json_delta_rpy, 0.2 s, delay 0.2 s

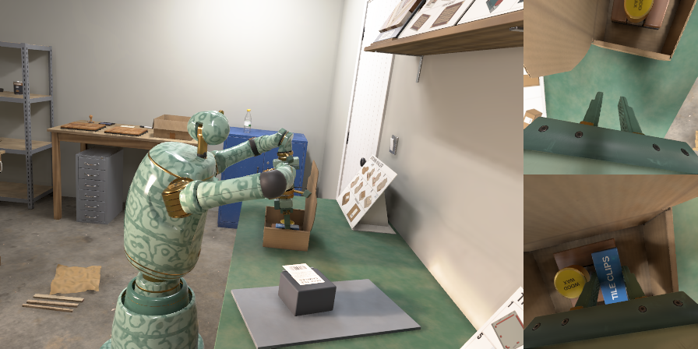R 499 -22 54, 17 -3 -98, 0 -100 3, 39. L 498 227 151, 21 -1 -98, -98 2 -21, 28. Base. Camera 397 -1532 632, -1 97 -24, 99 4 10

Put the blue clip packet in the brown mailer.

{"right": {"position": {"x": -0.1, "y": -0.1, "z": -0.7}, "grip": 0.32}}
